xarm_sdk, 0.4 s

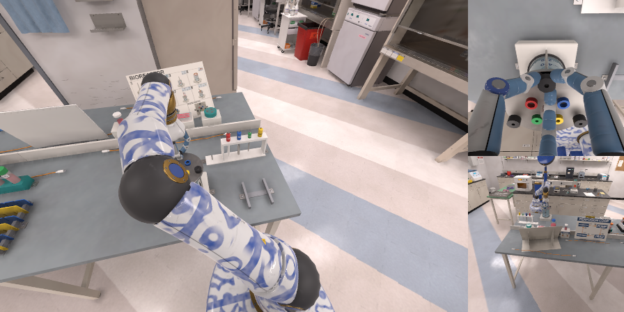R 505 238 202, -1 0 -100, -50 -87 0, 18, tips 0 -17 146, 17 5 146, -10 14 146. Base. Head -12 48. Camera 17 135 690, 66 -14 -74, -21 -98 0
arm.set_servo_cartesian([504.5, 238.4, 202.3, 179.9, 0.3, -30.1])
arm.set_gripper_position(110)
arm.move_thumb(0.0, -16.5, 146.1)
arm.move_index(17.1, 5.3, 146.1)
arm.move_middle(-10.2, 13.6, 146.0)
base.move(0.0, 0.0, 0.0)
head.move(-12.0, 47.9)

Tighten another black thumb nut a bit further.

arm.set_servo_cartesian([505.4, 237.5, 203.9, 180.0, 0.3, -52.8])
arm.set_gripper_position(13)
arm.move_thumb(0.0, -1.1, 138.2)
arm.move_index(-6.3, 5.7, 135.8)
arm.move_middle(-1.1, -11.5, 134.4)
